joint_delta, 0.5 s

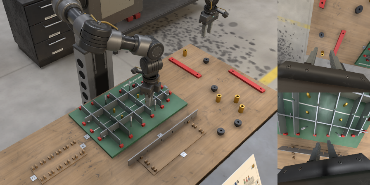R joints 98 21 -116 97 -66 5 -37, 529 -181 140, -1 0 -100, -37 93 0, 23. L joints 113 56 -122 123 -73 4 -26, 423 378 205, 0 0 -100, -1 -100 0, 40. Torso joints 837. Base. Camera 1211 -936 1124, -52 52 -68, 71 71 1

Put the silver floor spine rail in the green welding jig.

R489388387124550686041500 L499501499500501499499500 T501 B500500500
